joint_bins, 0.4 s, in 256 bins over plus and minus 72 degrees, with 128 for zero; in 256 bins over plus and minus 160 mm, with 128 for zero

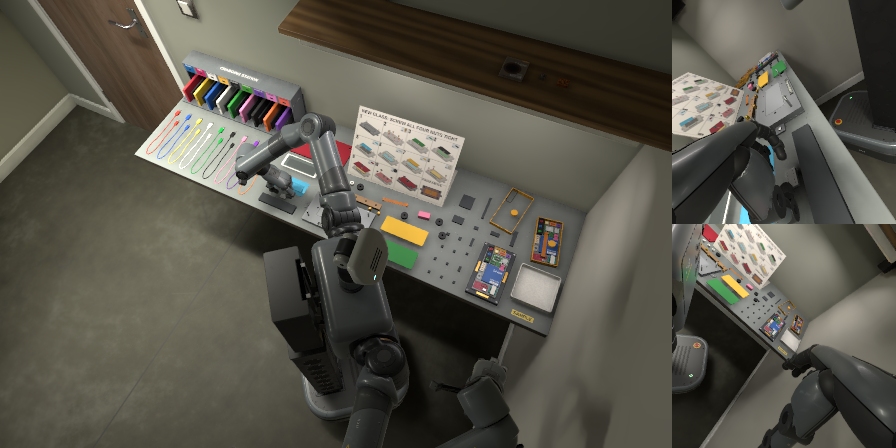R joints 95 142 -62 125 -44 91 144, 276 -317 1180, -4 -24 -97, 65 73 -21, 96, tips 17 -13 122, 29 106 123, 6 107 125, -18 107 121. L joints -21 114 -122 100 57 88 -16, -121 556 821, 0 0 -100, -89 46 0, 17, tips 17 -23 108, 26 -70 109, 6 -44 75, -13 -40 66. Torso joints 578. Base. Camera 14 -427 2304, 2 48 -88, 98 -20 -8

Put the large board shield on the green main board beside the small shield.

128 128 128 128 128 128 128 255 128 128 128 128 128 128 128 128 128 128 128 128 129 126 129 127 129 127 128 46 128 128 128 128 128 128 128 128 128 128 128 128 128 128 128 128
